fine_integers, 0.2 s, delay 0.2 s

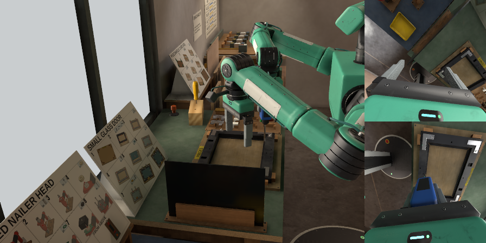R 398 25 234, 1 -1 -100, 96 27 1, 42. L 462 421 308, -1 0 -100, 56 -83 0, 110. Base. Camera 342 1461 821, 25 -88 -41, -97 -25 -6
39824,2501,23440,18838,24949,23,4184,46215,42114,30783,30046,9129,-141,11000,0,0,0

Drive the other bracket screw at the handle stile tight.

38643,-8628,23723,19612,24333,-42,3139,46236,42097,30786,30051,9128,-155,11000,17,11,-1
